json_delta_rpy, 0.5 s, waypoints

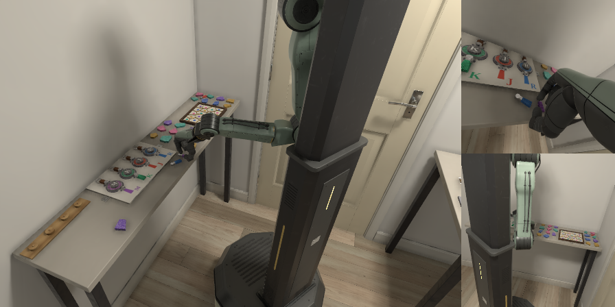R 371 255 30, 10 7 -99, 99 6 10, 9, tips 22 36 128, 23 76 131, 8 53 89, -13 48 80. Base. Camera -522 680 787, 64 -48 -60, -58 -81 3

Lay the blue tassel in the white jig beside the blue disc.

{"arm": {"position": {"x": 10.7, "y": 32.9, "z": -26.3}, "rotation": {"roll": 0.1, "pitch": -0.1, "yaw": -0.2}, "grip": 0.07, "thumb": {"thumb_x": 0.3, "thumb_y": 0.5, "thumb_z": 0.0}, "index": {"index_x": 0.0, "index_y": -0.1, "index_z": -0.1}, "middle": {"middle_x": -0.4, "middle_y": -0.2, "middle_z": -0.4}, "ring": {"ring_x": 0.0, "ring_y": 0.1, "ring_z": -0.2}}}
